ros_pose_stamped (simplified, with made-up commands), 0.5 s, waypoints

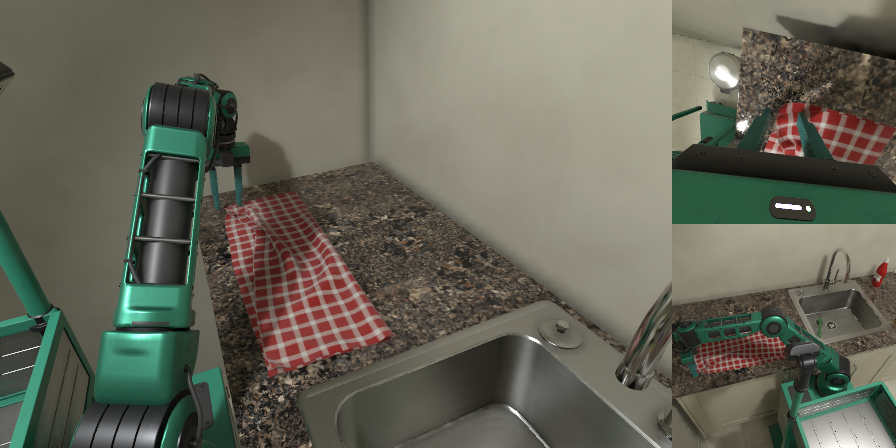R 469 623 934, -11 -1 -99, 99 6 -11, 50. Camera 396 -430 1444, 30 81 -51, 92 -38 -5
pose: {position: {x: 0.4686, y: 0.6226, z: 0.9337}, orientation: {x: -0.683, y: -0.728, z: 0.040, w: 0.037}}
gripper: {position: 0.0499}

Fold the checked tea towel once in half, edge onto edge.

pose: {position: {x: 0.4697, y: 0.6226, z: 0.9260}, orientation: {x: -0.683, y: -0.728, z: 0.040, w: 0.039}}
